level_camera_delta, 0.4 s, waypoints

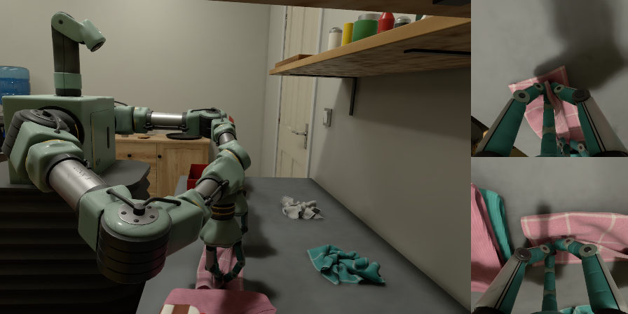R -20 419 670, 0 100 0, 55 0 84, 7, tips 0 1 144, 12 10 145, -14 9 144. L 1 419 848, 0 100 0, 99 0 15, 0, tips 0 9 148, 5 -4 148, -5 -5 148. Base. Camera 443, 1 20 98, 100 -4 0

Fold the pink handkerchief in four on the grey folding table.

R502498500500500500528t500473502i511503502m492504503 L500499500501499499530t500516499i516491499m484492499 B500500500
